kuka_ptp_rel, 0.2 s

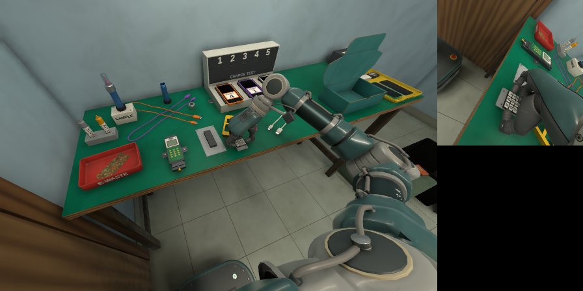R joints 42 62 -33 102 104 -88 -60, 457 -237 5, 0 0 -100, -1 100 0, 21, tips 17 21 107, 17 71 108, 7 44 66, -10 41 59, -22 41 53. Torso joints 537. Camera 125 -32 455, 61 -23 -76, -35 -94 0

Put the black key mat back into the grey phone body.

PTP_REL {A1 3.43, A2 -1.75, A3 -0.10, A4 1.10, A5 0.03, A6 -2.00, A7 4.08}
GRIP(6.4)
SET_middle({middle_x 0.0, middle_y 1.0, middle_z -0.4})
SET_little({little_x -0.3, little_y 0.4, little_z -1.0})
